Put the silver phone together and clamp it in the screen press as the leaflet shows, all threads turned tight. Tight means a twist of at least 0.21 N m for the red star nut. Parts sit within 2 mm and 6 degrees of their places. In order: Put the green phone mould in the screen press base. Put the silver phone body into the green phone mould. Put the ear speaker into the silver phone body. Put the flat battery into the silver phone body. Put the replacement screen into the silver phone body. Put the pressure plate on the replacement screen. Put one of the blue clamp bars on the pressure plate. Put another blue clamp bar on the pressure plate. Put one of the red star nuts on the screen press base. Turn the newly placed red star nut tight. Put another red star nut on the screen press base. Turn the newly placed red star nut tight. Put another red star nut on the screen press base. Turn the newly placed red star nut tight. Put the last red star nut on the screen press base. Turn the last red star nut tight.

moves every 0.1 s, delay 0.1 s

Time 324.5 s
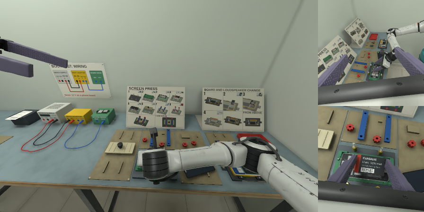C529 R504616336504576565600500495079e576570304 L441511321589538523526497404128e377538252

R500502500
hold
hold
R500502500e500497501
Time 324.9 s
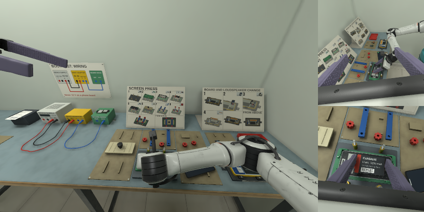C529 R504618336503577564600500495079e576570305 L441511321589538523526497404128e376538252

R500503500e500494502
R500503501e500493502
Re500493502
R500501500e500491503
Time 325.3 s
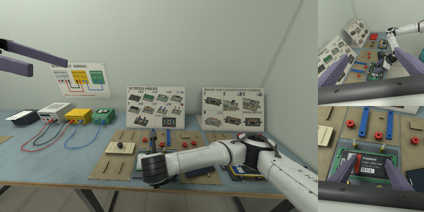C529 R504619336503577564600500495079e576568305 L441511321589538523526497404128e376538252

Re500494502
R500501500
hold
hold
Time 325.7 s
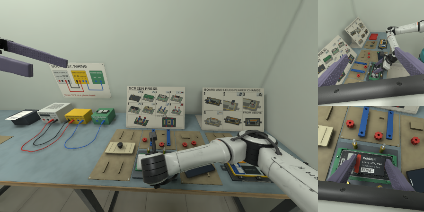C529 R504619336503577564600500495079e576565306 L441511321589538523526497404128e376538252

hold
R500499500500500500507
hold
R500500500
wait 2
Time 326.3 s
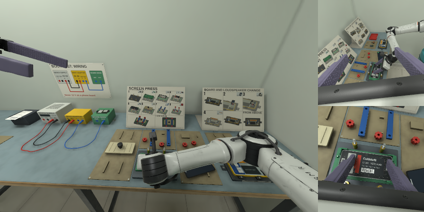C529 R504619336503577564600500495086e576566306 L441511321589538523526497404128e376538252

hold
R500487500e499485504
R501475501500499500500e501479505
R505473505500491500500e520480501
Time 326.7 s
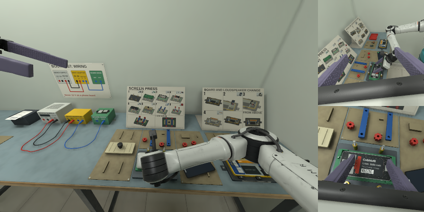C529 R504615336503577564600500496086e576563307 L441511321589538523526497404128e376538252

R512479510499482500500e543480495
R520489515498470500500
R526498515498461500500
R527501509499462500500
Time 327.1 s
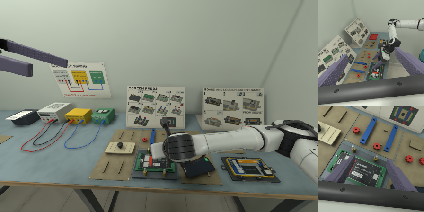C529 R511608341481578560595500530086e594554304 L441511321589538523526497404128e377538252

R525502503500466500500
R524504501499469500500
R524504499499471500500
R524505495500472500500
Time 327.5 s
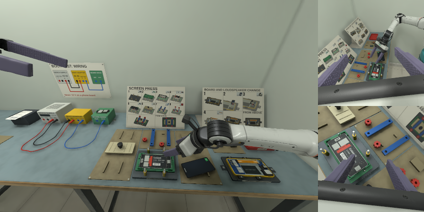C529 R522609342455579542568500573086e620550287 L441511321589538523526497404128e377538252

R525506492500473499500
R526506490500472499500
R529507487500471499500
R531508483499469499500
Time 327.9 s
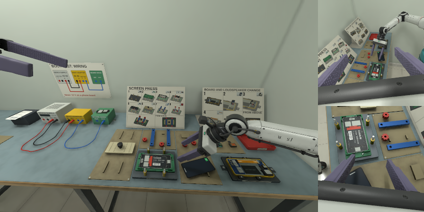C529 R532611339443579523537500593086e628549277 L441511321589538523526497404128e377538252

R532509480500468499500e503509494
R534512478500469499500
R530513479500474499500
R518510487500484500500
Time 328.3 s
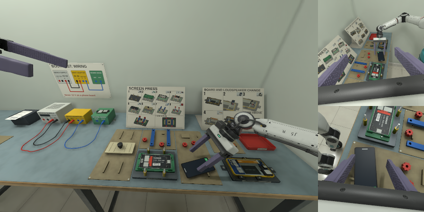C529 R549617330440580492487500599086e630552273 L441511321589538523526497404128e376538252

R508507493500492500500
hold
hold
R500500500500500499500
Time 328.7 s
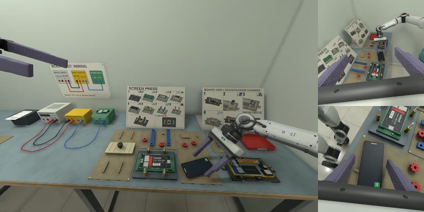C529 R552619327441579486476500597086e630553273 L441511321589538523526497404128e376538252

hold
R497502501500500499497
R491506501502500498500
R490508501503500498500
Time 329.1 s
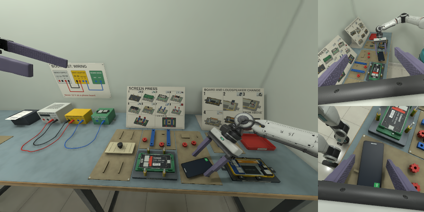C529 R551620327442580486476500597086e630553274 L441511321589538523526497404128e376538252

R494509500
R499507500500500499497
R501504500
R500502500
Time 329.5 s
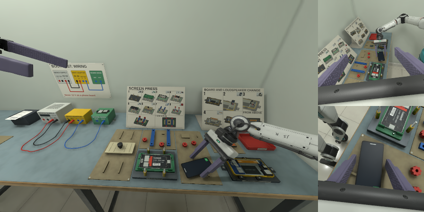C529 R549623327444582487476498597080e629554275 L441511321589538523526497404128e376538252

R500501500500500500497
hold
R500500500500500500497
hold
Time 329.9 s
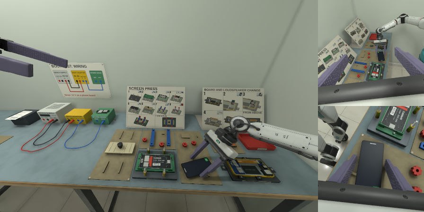C529 R549623327444582487476498597074e629555275 L441511321589538523526497404128e376538252

R500500500500500500497
hold
R500500500500500500497
hold
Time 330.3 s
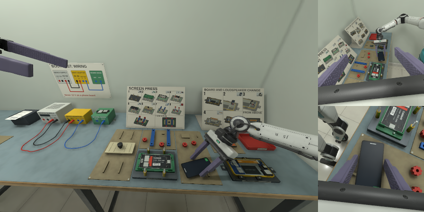C529 R549623327444582487476498597069e629555275 L441511321589538523526497404128e376538252

R500500500500500500497
hold
R500500500500500500497
hold
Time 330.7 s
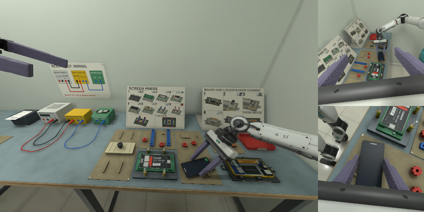C529 R549623327444582487476498597066e629555275 L441511321589538523526497404128e376538252

R500500500500500500497
hold
R500500500500500500497
hold
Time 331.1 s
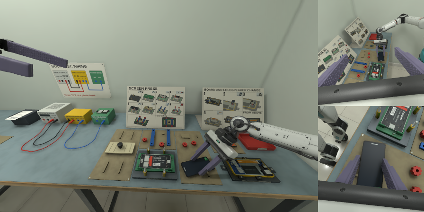C529 R549623327444582487476498597057e629555275 L441511321589538523526497404128e376538252

R500500500500500500497
hold
R500500500500500500497
hold
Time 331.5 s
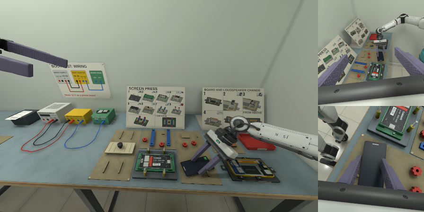C529 R549623327444582487476498597051e629555275 L441511321589538523526497404128e376538252

R500501500500500500497
hold
R500500500500500500497
hold
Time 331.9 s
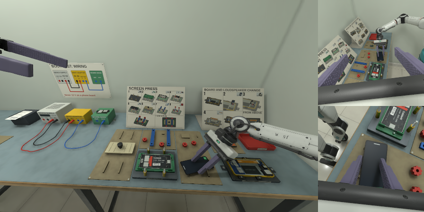C529 R549623327444582487476498597045e629555275 L441511321589538523526497404128e376538252

R500500500500500500497
hold
R500500500500500500497
hold
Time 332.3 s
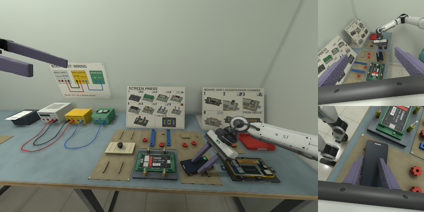C529 R549623327444582487476498597039e629555275 L441511321589538523526497404128e376538252

R500500500500500500497
hold
R500500500500500500497
hold
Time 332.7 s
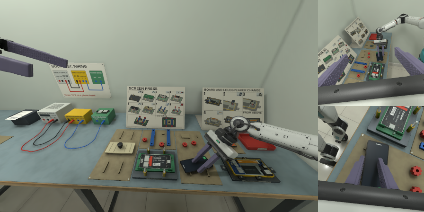C529 R549623327444582488476498597034e629555275 L441511321589538523526497404128e376538252

R500501500500500500497
hold
R500501500500500500497
hold
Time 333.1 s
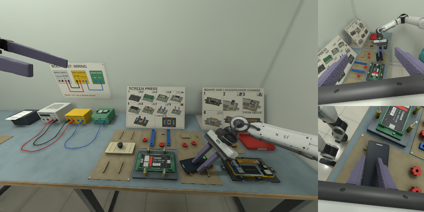C529 R549623327444582488476498597031e629555275 L441511321589538523526497404128e376538252

R500501500499500500497
hold
R500502500500500500497
hold
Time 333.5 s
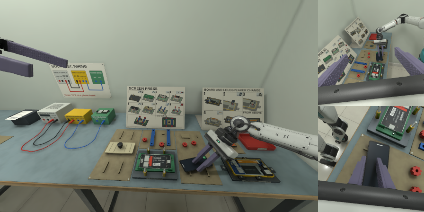C529 R549623327444582488476498597027e629555275 L441511321589538523526497404128e376538252

hold
R501501500499500499497
hold
hold
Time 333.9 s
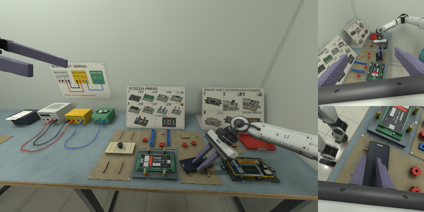C529 R549623327444582488476498597026e629555275 L441511321589538523526497404128e376538252

R500502500500500500497
hold
hold
hold
hold
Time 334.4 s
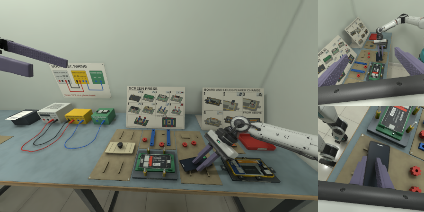C529 R549623328444582488476497597025e629555275 L441511321589538523526497404128e376538252

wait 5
R500492500
R500482500
R501475502499500500497
R502475505499501500540
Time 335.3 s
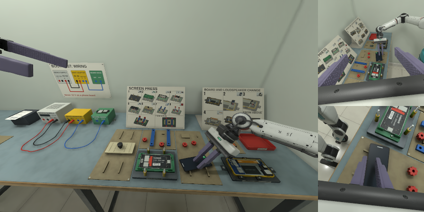C529 R549618327444582488476498597023e629553275 L441511321589538523526497404128e376538252

R504490511499501501540
R506505515498501502540
R505510513498501502540
R503508507499501501540
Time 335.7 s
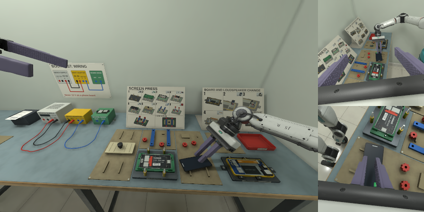C529 R551615332442580487477500597032e628553276 L441511321589538523526497404128e376538252

R501504502500500500540
R500501500500500500524
hold
hold
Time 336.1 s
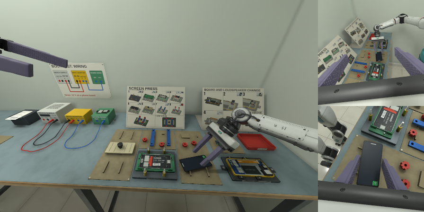C529 R551616334441580486478500597066e627554278 L441511321589538523526497404128e376538252

hold
hold
R495508500500500500497
R490515499
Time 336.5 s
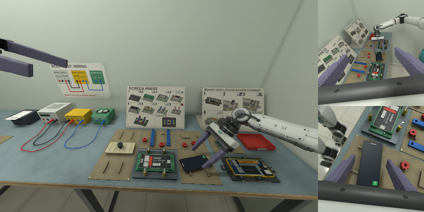C529 R551616334441580486478500598086e627554277 L441511321589538523526497404128e376538252

R491518499500501500500
R494517500501501500497
R497513500
R499508500500500500497
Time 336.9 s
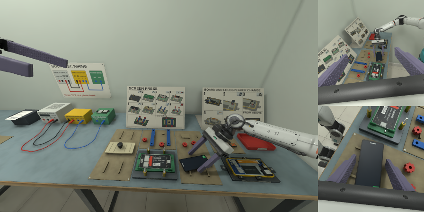C529 R548624333441580487478500598080e626557279 L441511321589538523526497404128e376538252

R500504500
hold
R501501500
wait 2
R502501495
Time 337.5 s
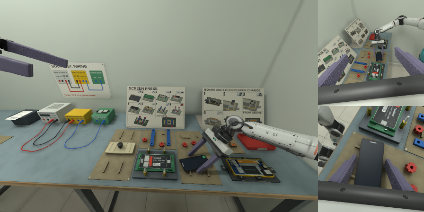C529 R548626333441580487478500598077e625557279 L441511321589538523526497404128e377538252

R503501489
R503501486
R502501486
R502501486
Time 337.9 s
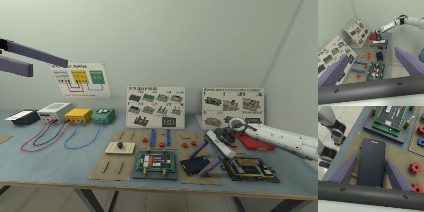C529 R549626329442580487479500598078e627557276 L441511321589538523526497404128e376538252

R502500486
R502498486
R502496488
R502494492
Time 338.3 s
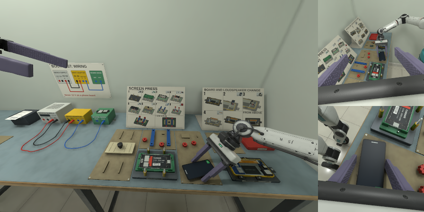C529 R550625323442580487478500598077e630556272 L441511321589538523526497404128e376538252

R501494495
hold
R500499499
hold
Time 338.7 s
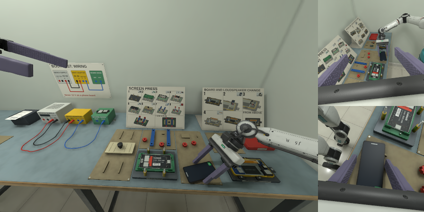C529 R550623321441580487479500598077e632555270 L441511321589538523526497404128e376538252

hold
R499500502502500499500
R499500503503501498497
R499500503
hold
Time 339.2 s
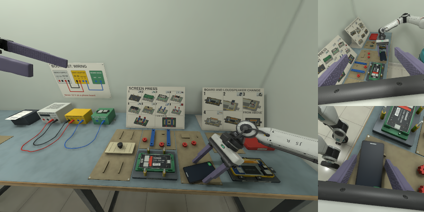C529 R550623322443581489479498598077e632554269 L441511321589538523526497404128e376538252

hold
R500499500500500500497
hold
R500500500500500500497
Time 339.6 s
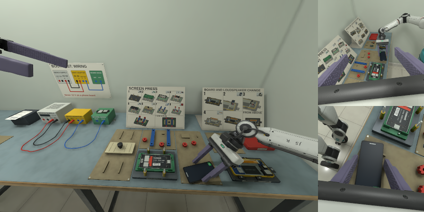C529 R550623322443581490479498598071e632554270 L441511321589538523526497404128e376538252

hold
R500500500500500500497
hold
R500500500500500500497
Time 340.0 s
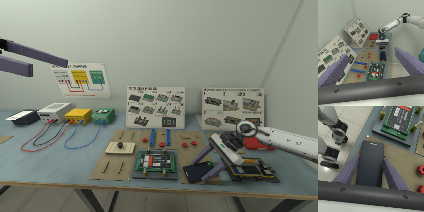C529 R550623322443581490479498598065e632554270 L441511321589538523526497404128e376538252

hold
R500501500500500500497
hold
R500500500500500500497
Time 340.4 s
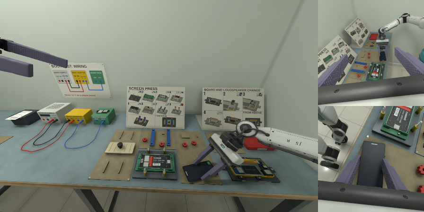C529 R550623322443581490479498598060e632554270 L441511321589538523526497404128e376538252

hold
R500500500500500500497
hold
R500501500500500500497
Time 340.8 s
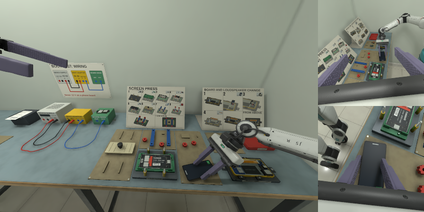C529 R550623322443581490480498598054e632554270 L441511321589538523526497404128e376538252

hold
R500500500500500500497
hold
R500501499500500500497
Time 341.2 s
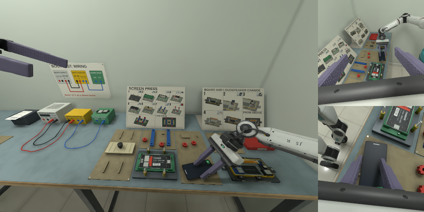C529 R550623322443581490480498598048e632554270 L441511321589538523526497404128e376538252

hold
R500500500499500499497
hold
R500501500500500500497
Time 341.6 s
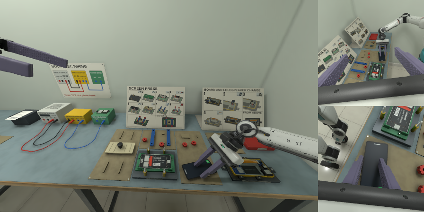C529 R550623322443582490480498598042e632554270 L441511321589538523526497404128e376538252

hold
R500501500500500500497
hold
R500501501500500500497
